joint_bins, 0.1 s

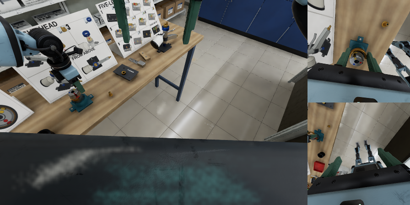R joints 118 7 -66 91 108 -115 90, 365 7 394, 0 0 -100, 0 -100 0, 110. L joints -53 129 45 97 -77 64 -2, 476 357 97, -1 1 -100, -63 -78 -1, 49. Torso joints 497. Base. Camera 111 3 530, 56 2 -83, 4 -100 0

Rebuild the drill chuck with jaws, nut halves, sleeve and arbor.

128 128 128 128 128 128 128 255 125 127 127 128 126 122 126 91 128 128 128 128
